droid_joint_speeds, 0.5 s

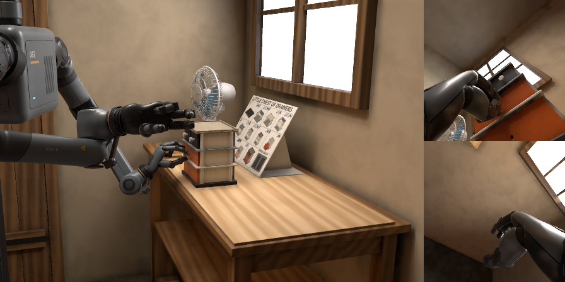R joints -1 73 -33 128 -52 -72 21, 518 -356 1098, 52 -84 12, 83 53 15, 50, tips 17 14 124, 27 80 125, 6 80 125, -13 40 67. L joints 7 50 -61 69 -94 -97 154, 496 351 860, 95 32 -1, -1 0 -100, 10, tips 16 -31 123, 24 -58 125, 6 -59 124, -14 -42 56. Torso joints 677. Base. Camera 590 -1274 1262, 1 98 -21, 100 0 1

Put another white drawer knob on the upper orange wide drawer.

[0.00, 0.00, 0.00, 0.00, 0.00, 0.00, 0.00, 0.48, 0.000, 0.000, 0.000, 0.000, 0.000, 0.000, 0.000, 0.000, 0.000, 0.000, 0.000, 0.000, 0.02, -0.01, 0.00, -0.03, 0.00, 0.01, 0.02, 1.00, 0.000, 0.000, 0.000, 0.000, 0.000, 0.000, 0.000, 0.000, 0.000, 0.000, 0.000, 0.000, 0.000, 0.000, 0.000, 0.000]
